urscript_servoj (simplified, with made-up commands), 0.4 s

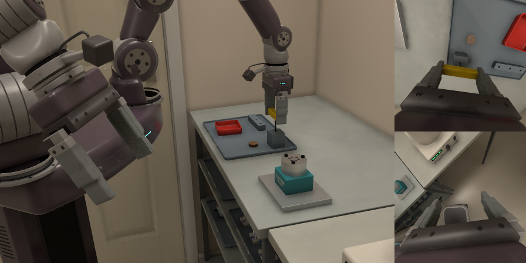R joints 27 -19 7 144 39 30 118, 322 -243 280, 47 11 -87, 8 -99 -8, 94. L joints 43 23 32 91 0 35 -8, 345 458 101, 0 -1 -100, -58 81 -1, 75. Torso joints 697. Base. Camera 601 -594 503, -41 83 -38, 91 41 -7
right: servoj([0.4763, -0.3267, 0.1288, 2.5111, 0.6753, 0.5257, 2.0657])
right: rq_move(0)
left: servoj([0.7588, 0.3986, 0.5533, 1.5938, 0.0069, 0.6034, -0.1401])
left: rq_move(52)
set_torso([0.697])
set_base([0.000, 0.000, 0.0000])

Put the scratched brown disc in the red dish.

left: servoj([0.7607, 0.4037, 0.5568, 1.5925, 0.0072, 0.5964, -0.1420])
left: rq_move(1)
set_base([0.000, 0.000, -0.0001])
